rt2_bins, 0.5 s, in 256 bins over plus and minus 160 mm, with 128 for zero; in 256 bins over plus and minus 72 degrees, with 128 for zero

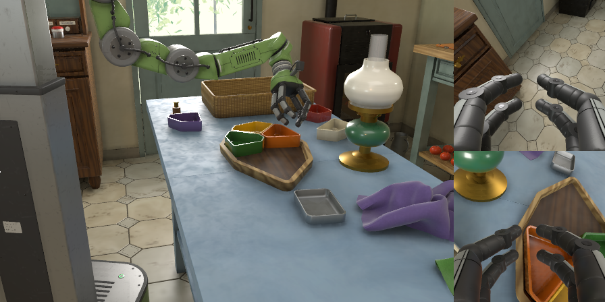R 127 -697 81, -72 -23 -65, -49 84 24, 17, tips 18 -17 147, 18 16 146, -18 17 146, -18 -23 148. L 708 362 201, 74 -27 -62, -51 -82 -25, 17, tips 18 16 147, 18 -17 147, -18 -17 147, -18 16 147. Base. Camera -1014 -644 444, 92 11 -38, 12 -99 -1

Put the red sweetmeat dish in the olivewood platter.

0 206 109 140 135 104 141 221 128 128 128 128 128 128 128 128 128 128 129 127 128 128 128 128 128 128 221 128 128 128 128 128 128 128 128 128 128 128 128 128 128 128
